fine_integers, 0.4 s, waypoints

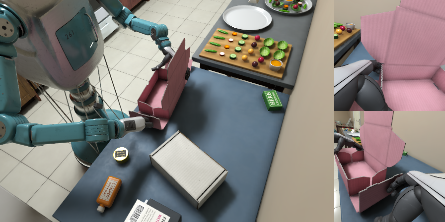R 467 -223 68, -24 45 -86, 88 48 0, 60, tips 15 9 124, 21 84 125, 4 85 125. L 495 92 53, -2 -77 -63, -99 -8 13, 96, tips 24 36 107, 22 -126 110, 4 -126 111. Base. Camera 783 -652 790, -25 57 -78, 94 33 -5
46737,-22299,6827,-13543,-22837,-3738,6036,1531,917,12384,2062,8409,12543,405,8498,12534,49484,9193,5286,17896,-15437,7116,9600,2369,3602,10748,2164,-12635,10991,368,-12631,11107,0,0,0

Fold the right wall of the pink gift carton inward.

47765,-17976,10645,-10439,-25265,-2283,6104,1516,917,12379,2151,8598,12542,411,8536,12531,49308,9123,4550,17887,-15644,7238,9600,1574,2975,11178,2144,-12352,11175,428,-12492,11213,-6,-8,0
